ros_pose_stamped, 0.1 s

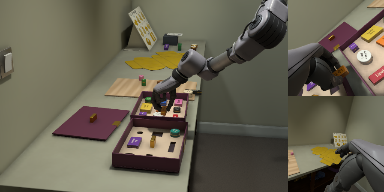R 432 -228 334, 38 42 -82, 92 -13 36, 96, tips 15 -12 123, 26 105 124, 5 106 125, -16 106 122, -40 102 103. L 285 573 103, 0 0 -100, -74 -67 0, 16, tips 15 -32 124, 22 -62 125, 5 -62 125, -12 -42 56, -28 -39 51. Base. Camera -892 1482 676, 78 -54 -33, -57 -82 0
right_pose: {position: {x: 0.4323, y: -0.2278, z: 0.3341}, orientation: {x: -0.693, y: -0.657, z: -0.296, w: 0.023}}
right_gripper: {position: 0.0960}
right_thumb: {thumb_x: 0.0150, thumb_y: -0.0121, thumb_z: 0.1231}
right_index: {index_x: 0.0259, index_y: 0.1054, index_z: 0.1244}
right_middle: {middle_x: 0.0050, middle_y: 0.1063, middle_z: 0.1253}
right_ring: {ring_x: -0.0161, ring_y: 0.1062, ring_z: 0.1217}
right_little: {little_x: -0.0397, little_y: 0.1020, little_z: 0.1032}
left_pose: {position: {x: 0.2852, y: 0.5725, z: 0.1030}, orientation: {x: -0.913, y: 0.407, z: 0.002, w: 0.000}}
left_gripper: {position: 0.0155}
left_thumb: {thumb_x: 0.0150, thumb_y: -0.0315, thumb_z: 0.1240}
left_index: {index_x: 0.0218, index_y: -0.0624, index_z: 0.1249}
left_middle: {middle_x: 0.0050, middle_y: -0.0618, middle_z: 0.1251}
left_ring: {ring_x: -0.0117, ring_y: -0.0420, ring_z: 0.0563}
left_little: {little_x: -0.0276, little_y: -0.0393, little_z: 0.0510}
base: {forward: 0.0000, left: 0.0000, turn_left: 0.000}

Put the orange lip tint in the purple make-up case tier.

right_pose: {position: {x: 0.4313, y: -0.2270, z: 0.3335}, orientation: {x: -0.693, y: -0.657, z: -0.296, w: 0.024}}
left_pose: {position: {x: 0.2840, y: 0.5734, z: 0.1033}, orientation: {x: -0.913, y: 0.407, z: 0.002, w: 0.000}}
left_gripper: {position: 0.0007}
left_thumb: {thumb_x: 0.0161, thumb_y: -0.0424, thumb_z: 0.1210}
left_index: {index_x: 0.0210, index_y: -0.0568, index_z: 0.1236}
left_middle: {middle_x: 0.0050, middle_y: -0.0559, middle_z: 0.1230}
left_ring: {ring_x: -0.0115, ring_y: -0.0413, ring_z: 0.0566}
left_little: {little_x: -0.0272, little_y: -0.0390, little_z: 0.0518}
base: {forward: -0.0404, left: 0.0476, turn_left: 0.002}
